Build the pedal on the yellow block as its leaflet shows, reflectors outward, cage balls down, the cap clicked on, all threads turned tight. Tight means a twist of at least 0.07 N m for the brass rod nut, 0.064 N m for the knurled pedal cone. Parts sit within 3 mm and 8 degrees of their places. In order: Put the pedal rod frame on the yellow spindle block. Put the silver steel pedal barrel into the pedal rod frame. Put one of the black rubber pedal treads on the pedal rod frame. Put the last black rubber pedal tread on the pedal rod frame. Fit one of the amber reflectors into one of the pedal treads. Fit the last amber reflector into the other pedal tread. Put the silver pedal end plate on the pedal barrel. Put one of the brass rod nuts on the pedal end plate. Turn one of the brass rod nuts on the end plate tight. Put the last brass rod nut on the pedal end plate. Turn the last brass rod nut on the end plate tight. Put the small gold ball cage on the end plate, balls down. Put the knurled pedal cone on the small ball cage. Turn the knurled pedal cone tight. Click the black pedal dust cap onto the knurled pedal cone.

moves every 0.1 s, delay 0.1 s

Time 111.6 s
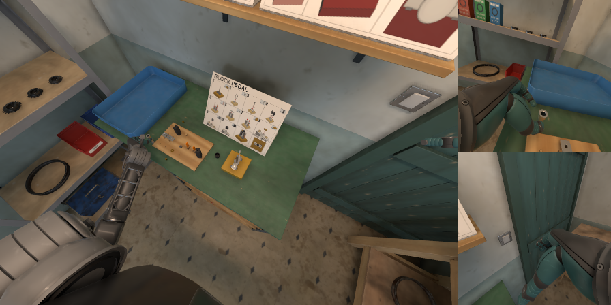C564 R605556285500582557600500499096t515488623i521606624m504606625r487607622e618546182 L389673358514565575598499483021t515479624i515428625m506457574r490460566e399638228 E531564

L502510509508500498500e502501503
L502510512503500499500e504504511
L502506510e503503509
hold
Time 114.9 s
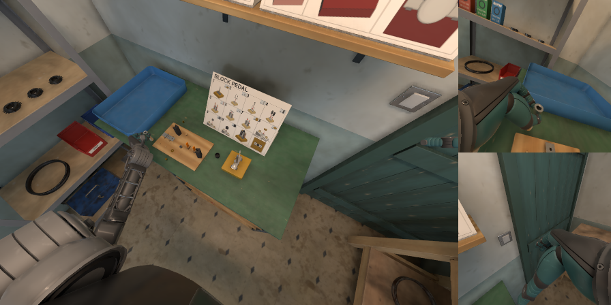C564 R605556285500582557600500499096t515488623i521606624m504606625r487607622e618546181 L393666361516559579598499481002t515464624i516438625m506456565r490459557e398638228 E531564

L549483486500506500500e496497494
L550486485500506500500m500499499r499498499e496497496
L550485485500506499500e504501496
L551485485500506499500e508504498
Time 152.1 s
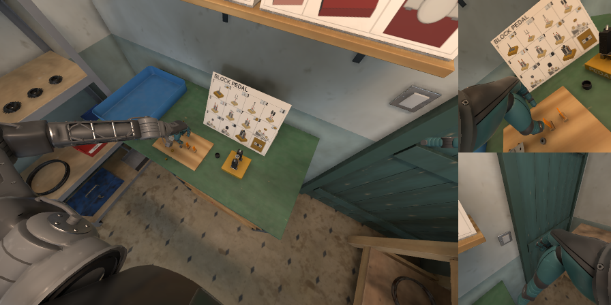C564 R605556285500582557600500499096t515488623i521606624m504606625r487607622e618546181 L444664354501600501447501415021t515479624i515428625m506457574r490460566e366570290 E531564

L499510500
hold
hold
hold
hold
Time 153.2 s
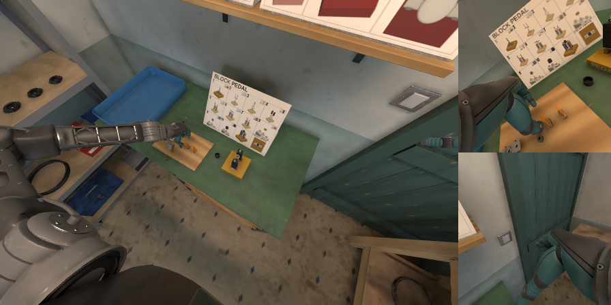C564 R605556285501582557600500499096t515488623i521606624m504606625r487607622e618546181 L444667354500600501447501415021t515479624i515428625m506457574r490460566e366572290 E531564

L499513501t500493499i500507499m500500499r500500499
L500515500499501500500t500498500i500502500m501500500r500500501
L500514500t500493499i500507499m500500499r500500499
L500508500t500499500i500502500m500500501r500500501
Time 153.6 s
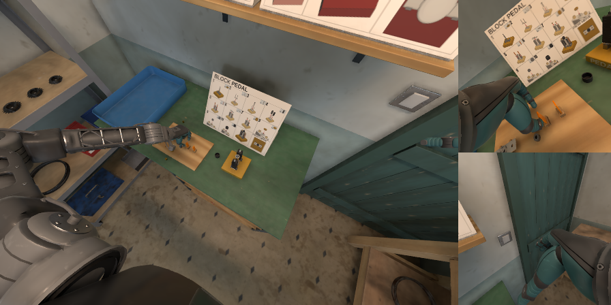C564 R605556285501582557600500499096t515488623i521606624m504606625r487607622e618546181 L444673354501600500447500415014t515474624i515432625m506457573r490460566e367578290 E531564

Lt501493499i501507499m500500499r500500498
Lt500503501i500498501m500500501r500500501
hold
L500500500t499498501i499502501r500500501
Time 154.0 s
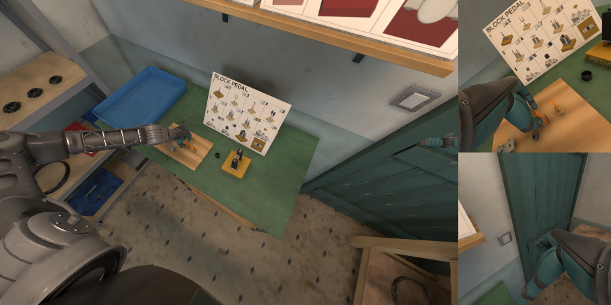C564 R605556285501582557600500499096t515488623i521606624m504606625r487607622e618546181 L444673354500600500447500415013t515473624i516434626m506457574r490460566e367578290 E531564

Lt500495500i500505500
Lt500493500i500507500
Lt500494500i501507500
Lt500495500i501506500
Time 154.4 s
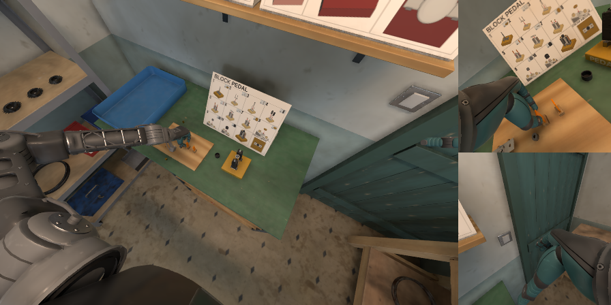C564 R605556285501582557600500499096t515488623i521606624m504606625r487607622e618546181 L444673354500600500447500415004t515467625i516440626m506457574r490460566e367578290 E531564

Lt500497499i500504499
Lt501493497i501507497m500500498r500500498
Lt501490496i501510496m500500497r500500497
Lm500500497r500500497
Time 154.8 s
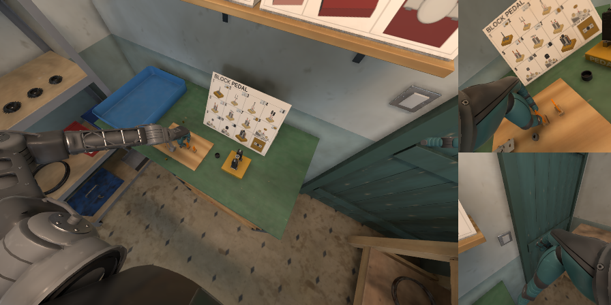C564 R605556285501582557600500499096t515488623i521606624m504606625r487607622e618546181 L444673354500600500447500415003t515467625i516441626m506457573r490460565e367578290 E531564

Lt501490497m500500497r500500497
Lm500500497r500500497
Lm500500497r500500497
hold
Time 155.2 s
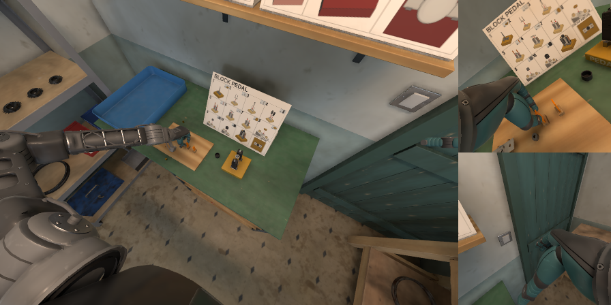C564 R605556285501582557600500499096t515488623i521606624m504606625r487607622e618546181 L444673354500600500447500415003t515466624i516441626m506456569r490460561e367578290 E531564

L500498500m500500497r500499497
L500485500
L503470499500502500500
L514462493500510500500m500500497r500499498
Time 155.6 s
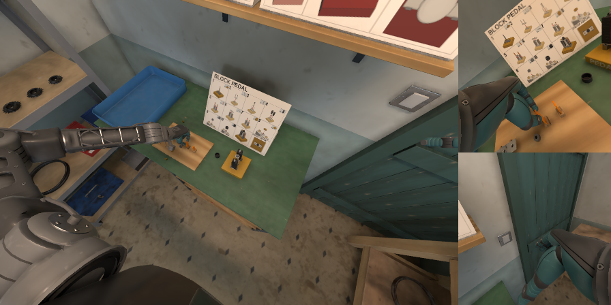C564 R605555285501582557600500499096t515488623i521606624m504606625r487607622e618546181 L444669354500600500446500416003t515466624i516441626m506456566r490459558e366576290 E531564

L527461485499519500500
L537466480499526500500
L542472478499529500500m500499498r500499499
L544475477499530499500
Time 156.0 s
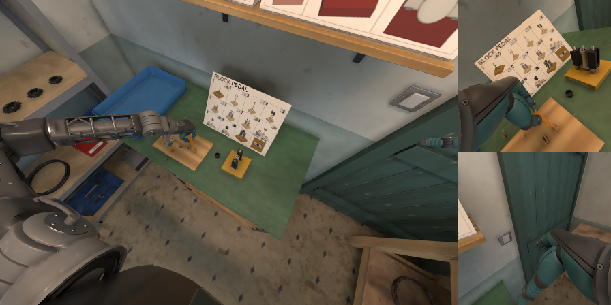C564 R605556285501582557600500499096t515488623i521606624m504606625r487607622e618546181 L457653347500600499424500436003t515466624i516441626m507456564r490458556e366569290 E531564

L544476476499531499500
L544476477499530500500
L544475478499530500500
L544475477499530500500
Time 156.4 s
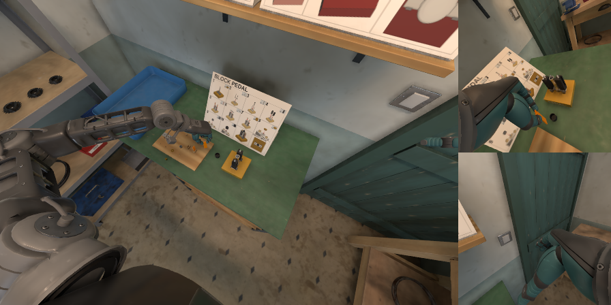C564 R605556285501582557600500499096t515488623i521606624m504606625r487607622e618546181 L478641336500600498402499481003t515466624i516441626m507455562r490457555e374587295 E531564

L543475477499530500500
L543476478499530499500e545526524
L542478478499529500500
L538488480500526500500
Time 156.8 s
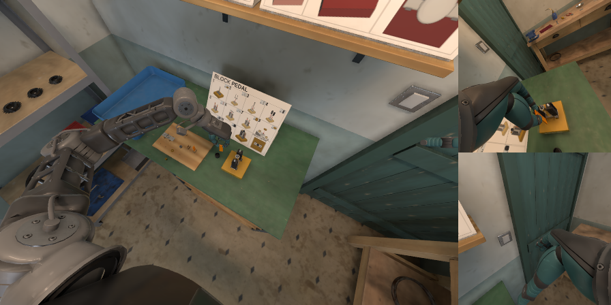C564 R605556285501582557600500499096t515488623i521606624m504606625r487607622e618546181 L495632327499600497402500521003t515466624i516441626m507455562r490457555e388598303 E531564

L532501483500522500500
L520514489499514500500
L510522495499507500500
L503526498
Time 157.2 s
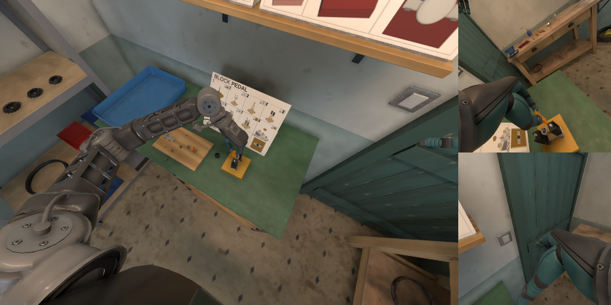C564 R605556285501582557600500499096t515488623i521606624m504606625r487607622e618546181 L507635320498600496412500548003t515466624i516441626m507455562r490457555e406606308 E531564

L500524499
L500515500
hold
hold
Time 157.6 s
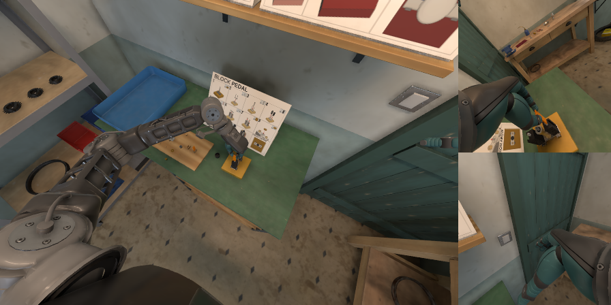C564 R605556285501582557600500499096t515488623i521606624m504606625r487607622e618546181 L507642320498600496412500548003t515466624i516441626m507455562r490457555e406608307 E531564

hold
L499503500499500498500
L498507500499500497500
L498509500499500498500
L500508499
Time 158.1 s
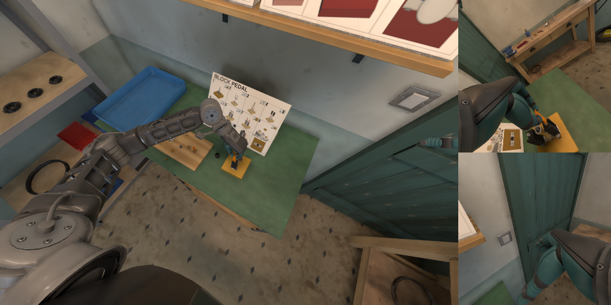C564 R605556285500582557600500499096t515488623i521606624m504606625r487607622e618546181 L507644320500600495412502548003t515466624i516441626m507455562r490457555e404608306 E531564

hold
L500502500
hold
hold
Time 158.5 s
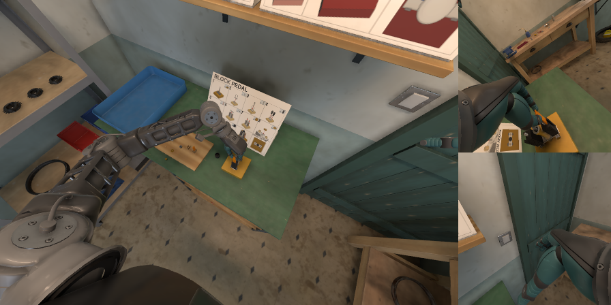C564 R605556285501582557600500499096t515488623i521606624m504606625r487607622e618546181 L507646320501600495412503548003t515466624i516441626m507455562r490457555e404609305 E531564

hold
L500501500
L500503500
L500505500
L500505500
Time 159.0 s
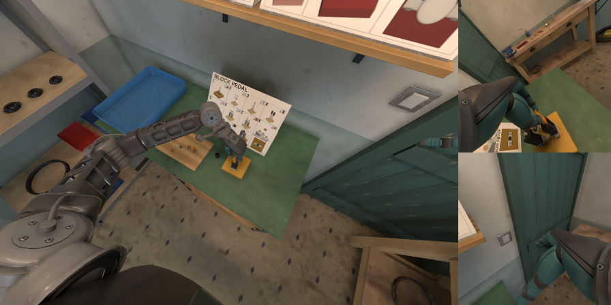C564 R605556285501582557600500499096t515488623i521606624m504606625r487607622e618546181 L507647320501600495412503548003t515466624i516441626m507455562r490457555e404609305 E531564

L500504500
L500503500
L500502500
hold
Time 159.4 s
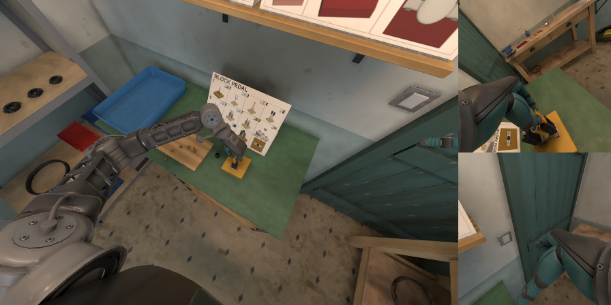C564 R605556285501582557600500499096t515488623i521606624m504606625r487607622e618546181 L507648320501600495412503548003t515466624i516441626m507455562r490457555e404610305 E531564

hold
L501510500
L501520500
L500521499
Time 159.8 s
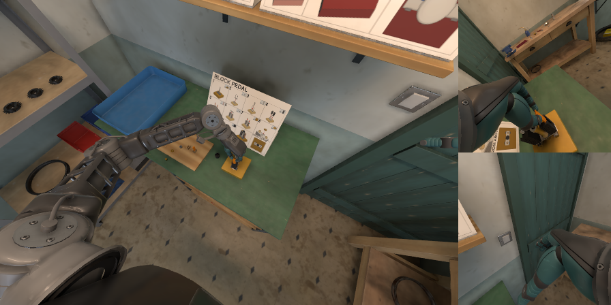C564 R605556285501582557600500499096t515488623i521606624m504606625r487607622e618546181 L507653320501600495412503548003t515466624i516441626m507455562r490457555e405611304 E531564

L499516500
L500509501
hold
L500500500
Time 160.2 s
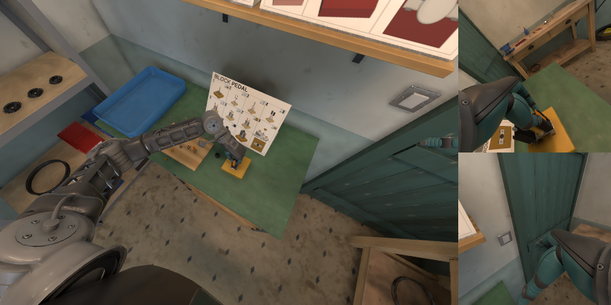C564 R605556285501582557600500499096t515488623i521606624m504606625r487607622e618546181 L507657320501600495412503548003t515466624i516441626m507455562r490457555e405613303 E531564

hold
Lt501493498i501507498
Lt500498499i500502499
Lt500501500i500499500
Lt500503500i500497500
Lt500505500i499495500
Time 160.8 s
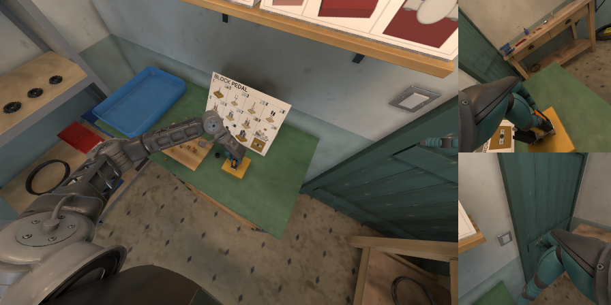C564 R605556285501582557600500499096t515488623i521606624m504606625r487607622e618546181 L507657320501600495412503548005t515468624i516440626m507455562r490457555e405612303 E531564

Lt500508500i499491500m500501505r500502504
Lt500505500i499494500m500501504r500501505
Lt500502500i500497500m500501507r500500506
Lm500500504r500501506
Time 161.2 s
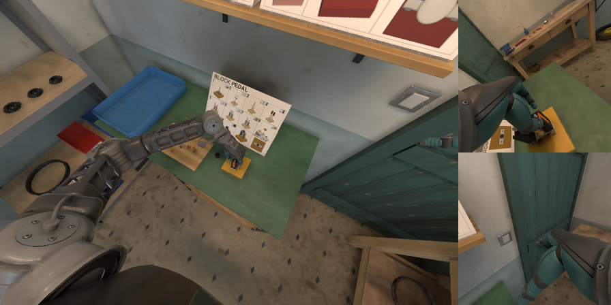C564 R605556285501582557600500499096t515488623i521606624m504606625r487607622e618546181 L507657320501600495412503548015t515475624i515432626m507456566r490458560e405612303 E531564

hold
Lm500500502r500501503
Lm500500502
Lm500500502r500500501
Lm500500502
